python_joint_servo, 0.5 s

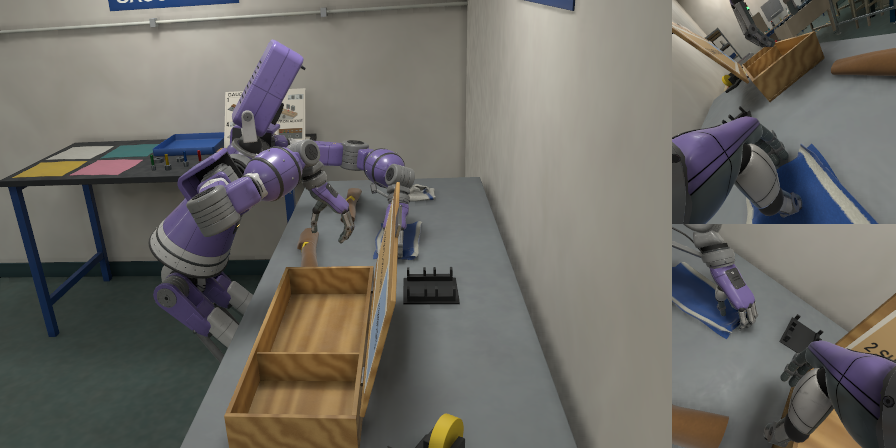R joints 149 77 -96 138 -89 89 -119, 372 -240 1013, -26 0 -97, 97 -1 -26, 60, tips 15 9 124, 21 84 125, 4 84 125, -12 85 122. L joints 111 23 -85 83 104 -59 -40, 521 -56 877, 0 -3 -100, 6 100 -3, 49, tips 15 -15 125, 21 -79 125, 4 -78 125, -13 -79 122. Torso joints 362. Base. Camera 671 -1718 1628, -17 91 -37, 99 16 -6
right.servo_j([2.609, 1.351, -1.668, 2.402, -1.549, 1.559, -2.084])
right.gripper.move(0.060)
right.move_thumb(0.015, 0.009, 0.124)
right.move_index(0.021, 0.084, 0.125)
right.move_middle(0.004, 0.084, 0.125)
right.move_ring(-0.012, 0.085, 0.122)
left.servo_j([1.937, 0.399, -1.478, 1.454, 1.812, -1.024, -0.697])
left.gripper.move(0.049)
left.move_thumb(0.015, -0.015, 0.125)
left.move_index(0.021, -0.079, 0.125)
left.move_middle(0.004, -0.078, 0.125)
left.move_ring(-0.013, -0.079, 0.122)
torso.move(0.362)
base.move(0.000, 0.000, 0.000)

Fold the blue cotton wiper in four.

right.servo_j([2.608, 1.349, -1.669, 2.399, -1.549, 1.558, -2.085])
right.gripper.move(0.059)
right.move_thumb(0.015, 0.010, 0.124)
left.servo_j([1.922, 0.395, -1.480, 1.444, 1.804, -1.017, -0.707])
left.move_thumb(0.015, -0.016, 0.125)
left.move_middle(0.004, -0.079, 0.125)
